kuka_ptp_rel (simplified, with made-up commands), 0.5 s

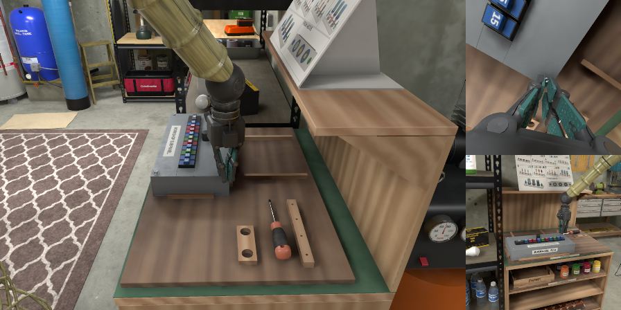R joints 137 11 14 100 -27 -42 123, 772 -197 96, 1 0 -100, 98 -17 0, 7. Torso joints 645. Camera 472 -843 558, 38 77 -50, 90 -44 1

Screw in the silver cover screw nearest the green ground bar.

PTP_REL {A1 2.22, A2 -9.44, A3 -8.49, A4 1.74, A5 19.37, A6 3.62, A7 26.88}
GRIP(0.4)
